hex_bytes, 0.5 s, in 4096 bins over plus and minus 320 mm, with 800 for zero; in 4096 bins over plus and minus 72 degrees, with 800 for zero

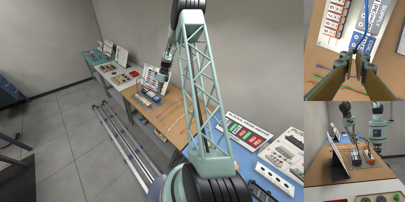R 76 713 855, -15 98 -10, 61 18 77, 8. Base. Head -20 44. Camera 861, 0 70 72, 100 0 0

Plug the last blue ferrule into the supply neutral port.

9E17B670D737A08872FF6800800800800800
